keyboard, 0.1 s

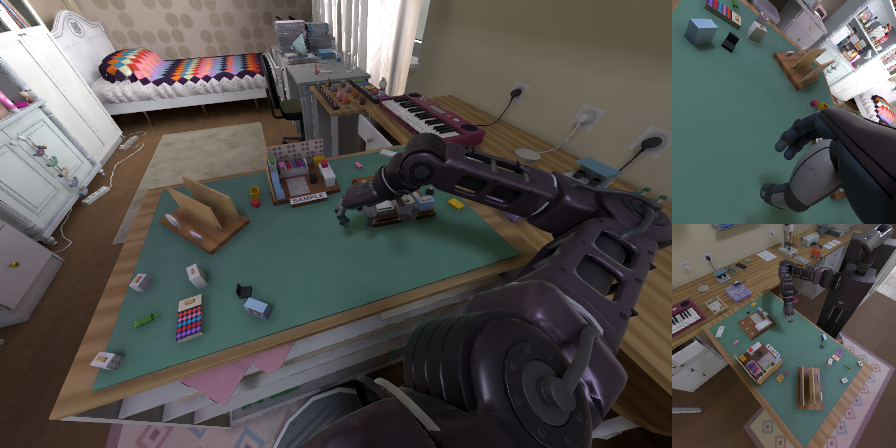R 40 364 344, 2 100 9, -96 -1 27, 34, tips 12 16 104, 20 63 105, 5 63 105, -8 34 55, -18 33 50. Base. Head -38 46. Camera 464, -1 73 69, 100 2 0

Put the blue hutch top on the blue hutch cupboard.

> a10 r1 s8 q4
